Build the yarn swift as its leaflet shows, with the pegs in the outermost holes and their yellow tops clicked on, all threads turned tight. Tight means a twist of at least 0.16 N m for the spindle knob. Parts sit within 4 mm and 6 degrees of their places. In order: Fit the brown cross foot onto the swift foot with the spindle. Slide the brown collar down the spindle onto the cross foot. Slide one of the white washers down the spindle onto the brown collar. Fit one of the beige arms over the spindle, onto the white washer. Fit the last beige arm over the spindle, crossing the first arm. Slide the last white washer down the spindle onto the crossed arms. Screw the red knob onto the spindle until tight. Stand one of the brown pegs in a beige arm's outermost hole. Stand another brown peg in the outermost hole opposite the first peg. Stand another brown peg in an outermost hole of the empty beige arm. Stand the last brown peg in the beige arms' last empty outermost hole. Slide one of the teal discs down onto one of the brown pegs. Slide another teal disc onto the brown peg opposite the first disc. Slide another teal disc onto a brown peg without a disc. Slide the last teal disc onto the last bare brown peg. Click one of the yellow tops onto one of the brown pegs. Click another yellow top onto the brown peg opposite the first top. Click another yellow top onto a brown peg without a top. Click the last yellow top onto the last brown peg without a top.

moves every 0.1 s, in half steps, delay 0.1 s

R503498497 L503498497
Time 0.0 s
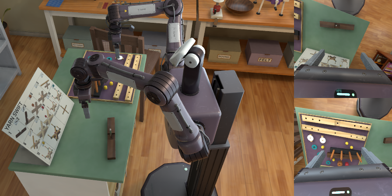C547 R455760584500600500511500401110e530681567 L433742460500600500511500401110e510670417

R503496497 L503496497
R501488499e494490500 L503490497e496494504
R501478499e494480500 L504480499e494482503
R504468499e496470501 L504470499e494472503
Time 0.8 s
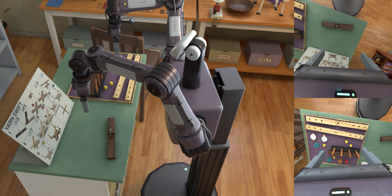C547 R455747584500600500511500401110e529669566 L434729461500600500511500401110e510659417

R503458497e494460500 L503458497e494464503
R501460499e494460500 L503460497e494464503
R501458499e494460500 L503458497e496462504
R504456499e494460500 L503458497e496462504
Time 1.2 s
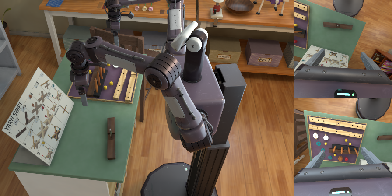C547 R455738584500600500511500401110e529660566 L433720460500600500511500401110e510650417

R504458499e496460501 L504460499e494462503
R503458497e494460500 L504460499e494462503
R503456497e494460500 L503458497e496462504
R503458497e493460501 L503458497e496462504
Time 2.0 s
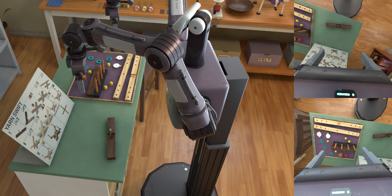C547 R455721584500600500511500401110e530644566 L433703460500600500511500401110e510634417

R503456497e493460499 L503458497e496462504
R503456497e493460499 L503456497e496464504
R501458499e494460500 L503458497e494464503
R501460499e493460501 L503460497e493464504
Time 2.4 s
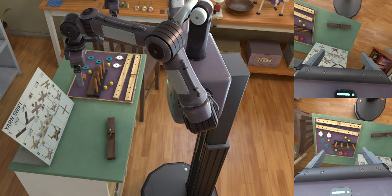C547 R455710584500600500511500401110e530633566 L433693460500600500511500401110e510623417

R504458499e493460501 L503460497e494462503
R504460499e494462503 L504462499e494462503
R503468497e494464506 L504468499e492464503
R503478497e493474504 L504478499e492474503
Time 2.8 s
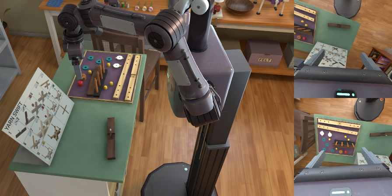C547 R455703584500600500511500401110e530626567 L433685460500600500511500401110e510616417

R503488497 L503490497
hold
hold
hold
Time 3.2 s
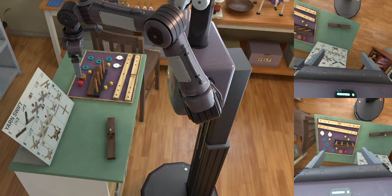C547 R455701584500600500511500401110e529623567 L433684460500600500511500401110e510612417

hold
hold
B499498504
B496491516
B492482531
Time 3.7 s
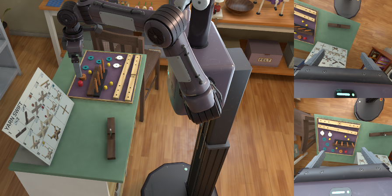C547 R454701583500600500512500401110e528622568 L434684460500600500512500401110e511612418

B489474545
B487468555
B485463563
B484460568
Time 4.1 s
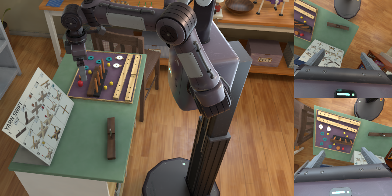C547 R441701580500600500526500403110e515623577 L439683455500600500526500404110e523612426

B484460570
B485462567
B486465561
B488470552
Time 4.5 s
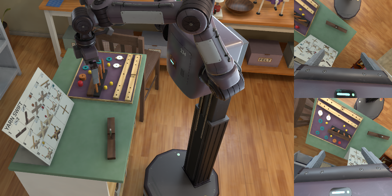C547 R423701572500600500546500411110e496622584 L447683450500600500546500411110e535612438

B490477541
B494486526
B497494511
hold
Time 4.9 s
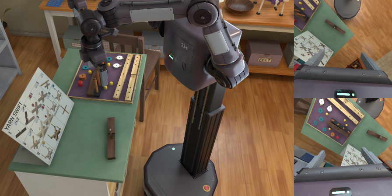C547 R414701567500600500555500416110e488622585 L451684447500600500555500417110e540612443

hold
hold
hold
hold
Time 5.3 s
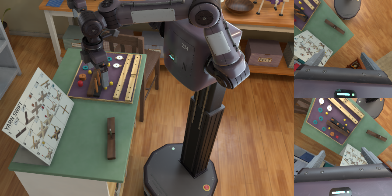C547 R414701566500600500555500417110e488622586 L452684446500600500555500417110e540612443

hold
L506500500500498500500
L507504501504496499500
L509508506507494499500
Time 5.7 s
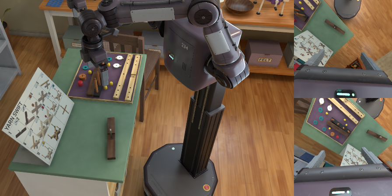C547 R414701567500600500555500417110e488622586 L452684447500600500556500417110e540612443

L510512513508492497500
L512514520510488496500
L512516525511484494500
L514516528513482493500
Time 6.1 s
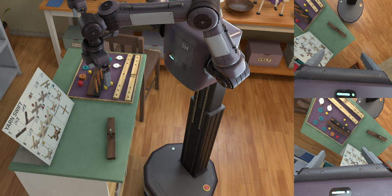C547 R414701566500600500555500417110e488622586 L453687451503600507562504422110e538613438

L517518534517480491500
L520516534518478490500
L523516537518476487500
L525512541521472484500
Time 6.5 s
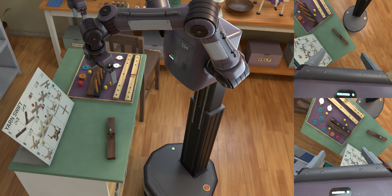C547 R414701566500600500555500417110e488622586 L457691458509598520575507434110e536616430

L525508544522470483500e490524453
L527504544522468480500e491526452
L530500543522466477500e489532448
L532494542522464474500
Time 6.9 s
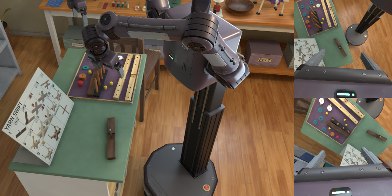C547 R414701566500600500555500417110e488622586 L461693467515592536587505452110e535620421

L533486538522464471500
L533478532522462469500
R504498499 L533472526522460466500
L533468521521460462500e504554442
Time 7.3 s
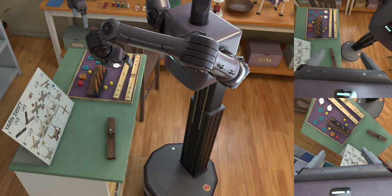C547 R414701566500600500555500417110e488622586 L468689476521579558598487482110e534632404

L533464512521460459500e509556445
L531458502521460456500e513562443
L530456493521460453500e516566446
L528456483518460450500
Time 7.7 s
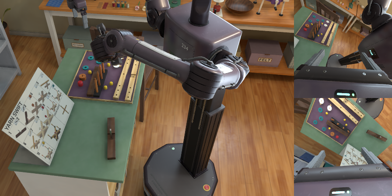C547 R414701566500600500555500417110e488623586 L474681478523561576590457508110e538646391

L527456473516460449500
L528458463516458446500
L529462453515458442500
L529466447513460440500
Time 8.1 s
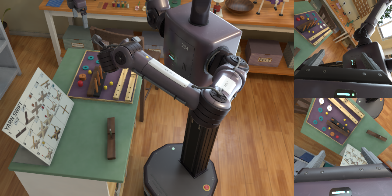C547 R414701566500600500555500417110e488623586 L480672471517543589559423525110e547662380

L529472442513462440500
L532480436513462438500
L533486432512460433500
L533490432512460433500
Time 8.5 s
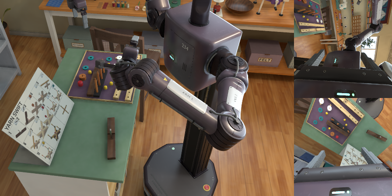C547 R414701566500600500555500417110e488623586 L485667459507530595515405528110e557673375

L536496432511460432500
L539504434509460431500
L542510437510460429500
L542514440510460429500
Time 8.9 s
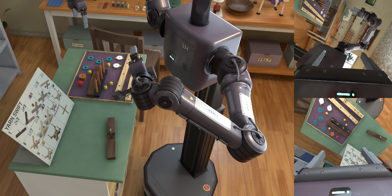C547 R414701566500600500555500417110e488623586 L491666443489524597458411517110e574683373

L542520443509458428500e574512513
L542526443508456426500e571502516
L543530444509452425500e577492519
L542536443508448424500
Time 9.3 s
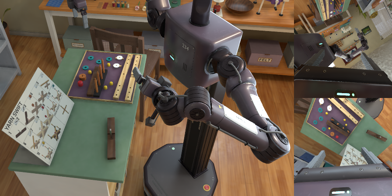C547 R414701566500600500555500417110e488623586 L501672428469530590412454485110e598685376

L543544442506444425500
L543546442505442429500
L543546442502444432500
L543542444501446439500e539454529
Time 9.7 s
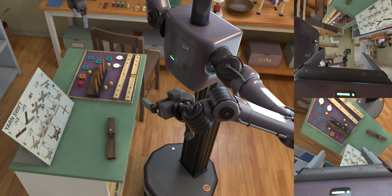C547 R415701566500600500555500417110e488623586 L508680416455546577414501449110e613676383

L542540446498448445500e540438536
L542538451497450446500e532430536
L545532457495452451500e520430537
L545526460492454453500e513424538
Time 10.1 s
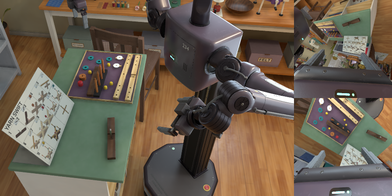C547 R414701566500600500555500417110e488623585 L518690402454570555455534418110e622660392

L543522464490456456500e505426535
L541518467490458459500e498430534
L538514470490460462500e490434533
L535510473488462466500e485436533
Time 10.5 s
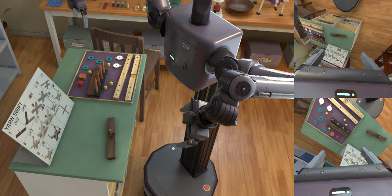C547 R415701566500600500555500417110e488623585 L527695394464587535497536407110e623644400

L532506476488466469500e482440530
L531504480488470472500e478446526
L527504484488472475500e476452524
L525502486488474478500e475456523
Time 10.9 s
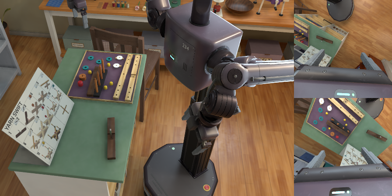C547 R414701566500600500555500417110e488622585 L533696389477595520525526407110e620635405

L521500487488478480500e473462519
L518498490488482483500e473466516
L515498490490484485500e475470514
L514498491490486487500e476476513
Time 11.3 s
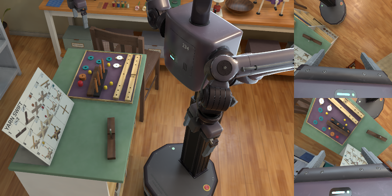C547 R414701566500600500555500417110e488622585 L537696386490599508545512411110e615626410

L511500494491488489500e480480512
L510498496494490492500
L508498497496494496500
L507500499497496497500
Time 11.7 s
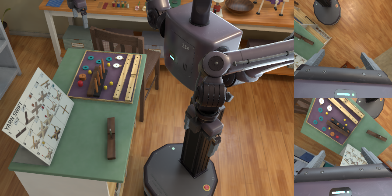C547 R414701566500600500555500417110e488623585 L539696384499600501554502416110e611622413

hold
hold
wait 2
L503498500
L506498500
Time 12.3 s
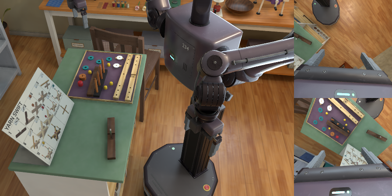C547 R414701566500600500555500417110e488623585 L539696384500600500555500417110e610621413

hold
hold
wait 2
R503498503500498500500
R501500504500496500500
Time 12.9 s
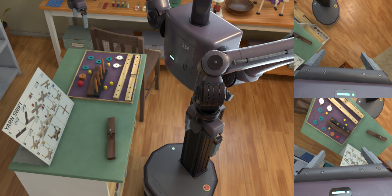C547 R414701566500600500555500417110e488623585 L540696384500600500555500417110e611621413

R501500507499492501500
R500500511499490501500
R502502516500486503500e500506508
R500502517500482503500e502508513
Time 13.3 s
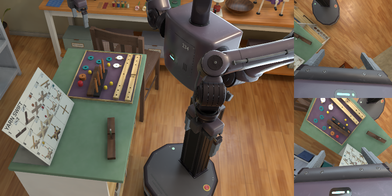C547 R414701568500600499561500421110e489623587 L539696384500600500555500417110e611621413

R499504521497480503500e500508511
R499504524497478503500e503510511
R497506525499474504500e502510513
R499508527501470504500e503510514
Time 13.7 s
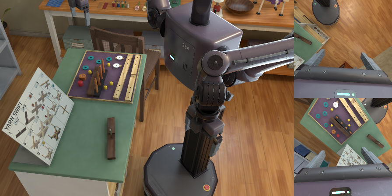C547 R413703573498600498573500432110e490625590 L539696384500600500555500417110e611621413

R499510530501468504500e503512514
R499512533499466504500e504516516
R499512535499462504500e504516518
R500514537500460506500e504516518
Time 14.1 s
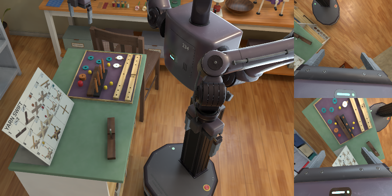C547 R412705580495600496588503453110e491628594 L539696384500600500555500417110e611621413

R502518535500458506500e504518518
R502520535503456506500e504520518
R502522538503452506500e503522520
R503524537503450506500e503524520
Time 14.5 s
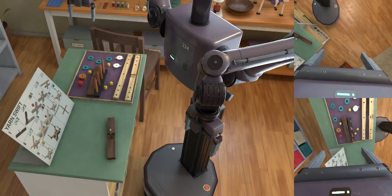C547 R412710588493600495599507485110e492633598 L539696384500600500555500417110e610621413

R505528535503448506500e503524520
R505530535503446506500e503524520
R505532535503446506500e502526518
R506536534506444506500e500528517
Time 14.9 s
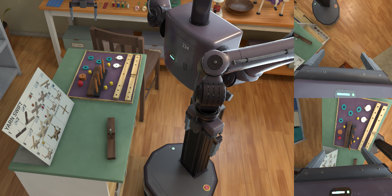C547 R412717596491599493596510526110e493638602 L539696384500600500555500417110e610621413

R507538530506442506500e500528517
R507538530504440504500e500528517
R509538528504440504500e499530516
R509540525506438506500e499530516
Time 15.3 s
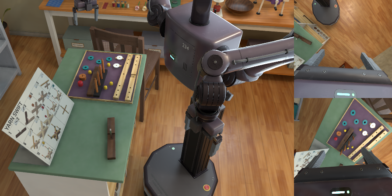C547 R413726603491599493575512566110e494645606 L539696384500600500555500417110e610621413

R509542523507438504500e497530514
R509542520507438504500e494530511
R509544517506436503500e496530510
R509542517506436503500e494528509
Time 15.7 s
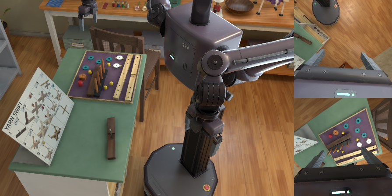C547 R415736608492599493535510593110e493651609 L539696384500600500555500417110e610621413

R509542514506438503500e494528509
R509542511506438503500e490528507
R509540508506438503500e492526506
R507538507506440503500e492528506
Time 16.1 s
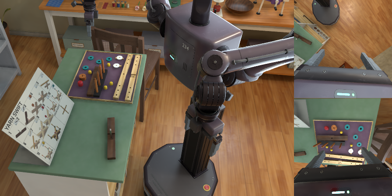C547 R416745611493600493493507600110e492656610 L539696384500600500555500417110e610621413

R507536504504442501500e490526504
R507534504506442500500e492522503
R507534504506444500500e490522502
R506532503504446501500e489520500
